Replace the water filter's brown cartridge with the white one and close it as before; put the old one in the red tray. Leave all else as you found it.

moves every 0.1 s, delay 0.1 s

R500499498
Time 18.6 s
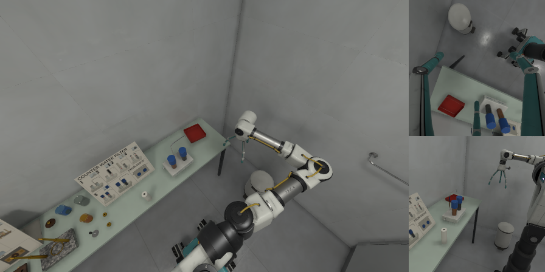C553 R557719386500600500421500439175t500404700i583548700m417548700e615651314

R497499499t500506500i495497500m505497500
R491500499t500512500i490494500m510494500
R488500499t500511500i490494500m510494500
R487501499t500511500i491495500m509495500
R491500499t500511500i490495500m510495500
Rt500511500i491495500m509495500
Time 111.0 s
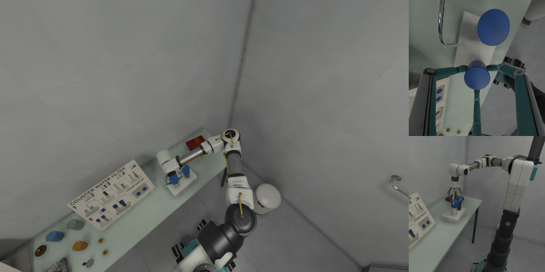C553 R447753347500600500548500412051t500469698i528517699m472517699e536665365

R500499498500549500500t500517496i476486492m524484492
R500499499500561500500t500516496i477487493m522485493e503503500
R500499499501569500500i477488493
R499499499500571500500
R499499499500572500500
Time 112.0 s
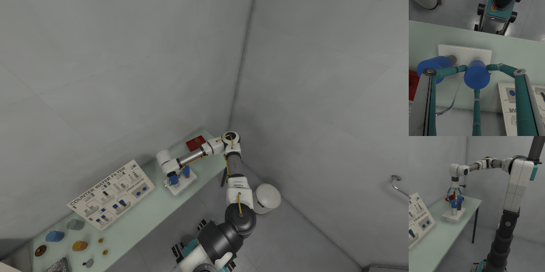C553 R447753347500600500402500479052t500467698i529516699m472517699e536670365

R499499499500573500500
R500498499500572500500
R500499499500572500500e503506499
R500499499500572500500
R500498499500572500500
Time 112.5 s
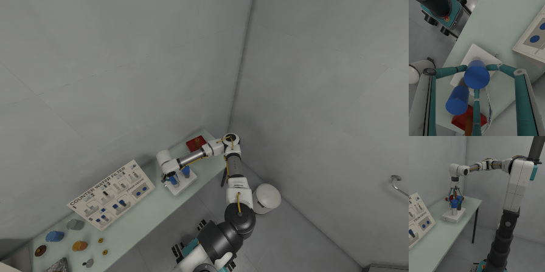C553 R447753347500600500439500579052t500467698i528516699m472516699e537673364

R500499499500572500500
R500499499500572500500e503508498
R500499499500571500500
R500498499500562500500
R500498499500550500500t500514497i481491495m518488495e503504499
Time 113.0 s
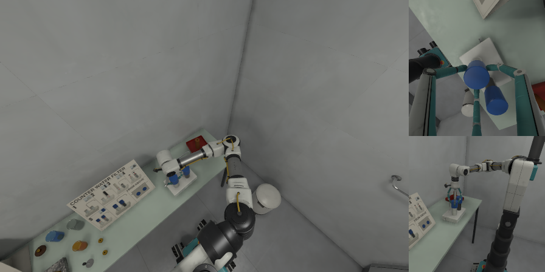C553 R447753347500600500544500590052t500467698i528516699m471516699e537677364

R500498499500531500500t500505499i494497499m506496499
R500498499500515500500t500499500i501500500m500501500
Rt500499500i501500500m499501500
Rt500499500i501501500m499501500
Rt500498500i502501500m499501500
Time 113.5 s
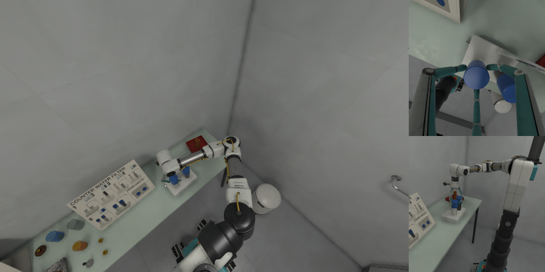C553 R447753348500600500580501560056t500465699i530516699m469517699e537678364

Rt500496500i503502500m497502500
Rt500497500
Ri503502500
hold
Rt500499501
Rm499501500
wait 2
R500499498500485500500
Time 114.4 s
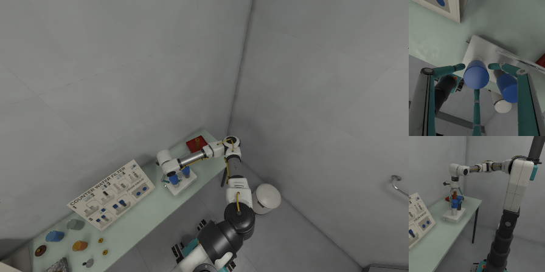C553 R447753348500600499580501560066t500460700i534519699m466520699e537678364

R499499498500469500500
R499499498500450500500
R500499499501439500500e501491502
R500499499501432500500
R500498499500429500500
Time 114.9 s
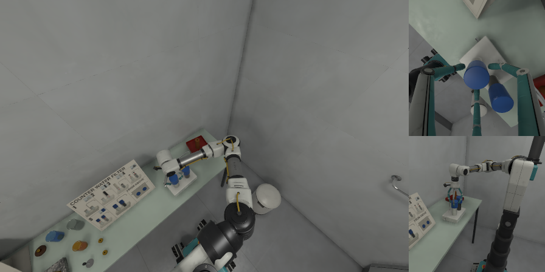C553 R447753347500600499539500592066t500460700i534519699m466520699e537676364

R500499498500428500500
R500499498500428500500e501492501
R500499498500429500500
R500499499500429500500
R499499499500429500500e500492501
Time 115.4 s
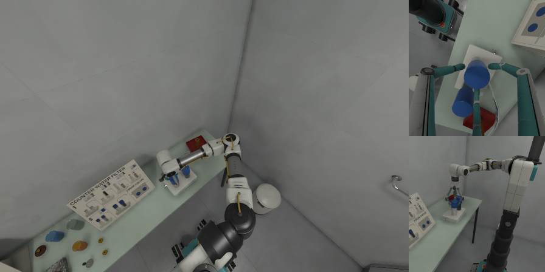C553 R447753347500600500435500576066t500460700i534519699m466520699e537673364

R500499499500428500500
R500498499500428500500
R500499498500428500500e500492501
R500499498501429500500
R499499498501429500500
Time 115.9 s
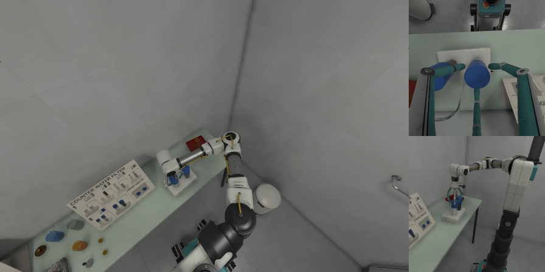C553 R447753348500600500403500475066t500460700i534519699m466520699e536669365

R500499498501428500500
R500499498500428500500e501494500
R500498499500428500500
R500498499500429500500
R500499498500429500500e501491501
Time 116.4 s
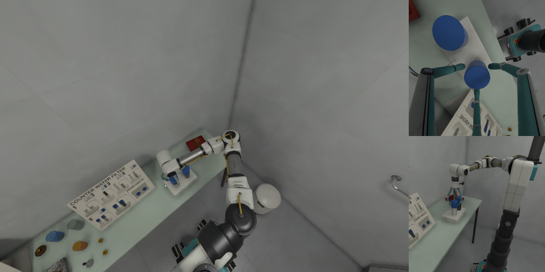C553 R447753348500600500480500402066t500460700i534519699m466520699e536667365

R500499499500430500500
R499499499501438500500
R499498499501450500500t500503500i498499500m502499500
R500499498500469500500t500505500i496498500m504498500
Rt500505500i496498500m504498500
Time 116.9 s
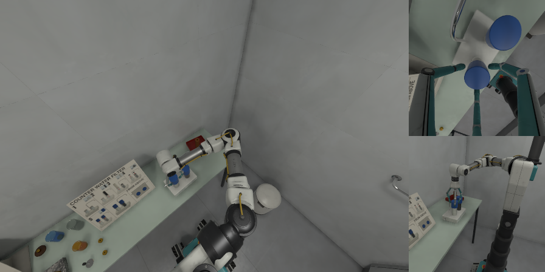C553 R447753348500600500572500430065t500461700i534519699m466520699e535664366

R500499499500496500500t500505500i496498500m504497500
R500499499t500504500i496498500m504497500
Rt500501500i499499500m501499500
Rt500515496i481489495m520489495
Rt500530490i464479486m537479486
R500499498500503500500t500537487i455474480m546474480
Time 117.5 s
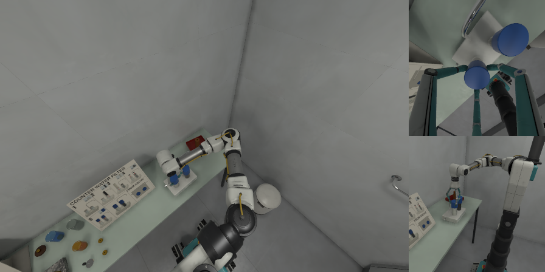C553 R447753348500600500580500440052t500468699i528516699m471517699e535663366

R500499498500515500500t500533489i458476482m543476482
R501498498500530500500t500530490i460477484m540477484
R501498498500548500500t500529491i461479485m538477485e504501500
R500498498501561500500t500528492i462480486m537478486
R500499498501568500500
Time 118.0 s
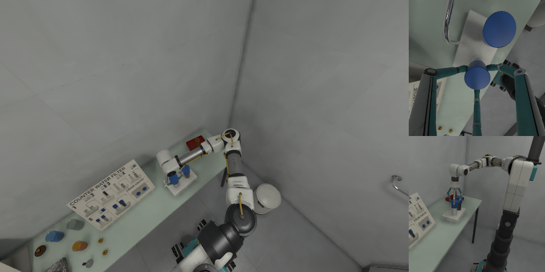C553 R447753347500600500549500413051t500469698i528516699m471517699e536664365

R500499498500570500500i463479486
R500499498500571500500t500527492i463480486
R499498498500571500500m536479486e501506499
R499499498500571500500
R499498498500571500500
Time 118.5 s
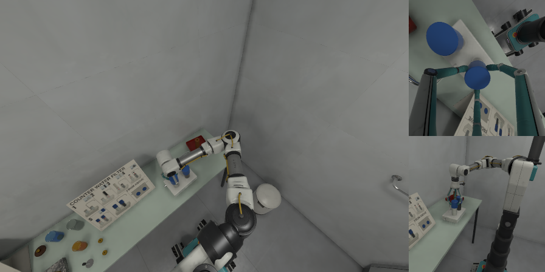C553 R447753347500600500445500416051t500469698i528516699m472517699e536667365

R499498498500572500500e502506499
R499499499500572500500t500528492i461480486m537478486
R498498499501571500500
R498498499501571500500e501507499
R498499499500571500500
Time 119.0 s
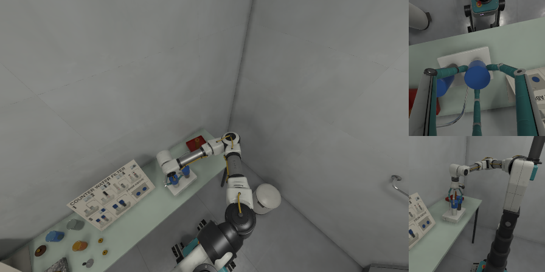C553 R447753347500600500401500512051t500469698i529516699m472517699e536671365

R499498500500571500500e503505499
R499498500500571500500i462481486m537479486
R499499500500571500500
R499499500500572500500e504506499
R499498500500570500500
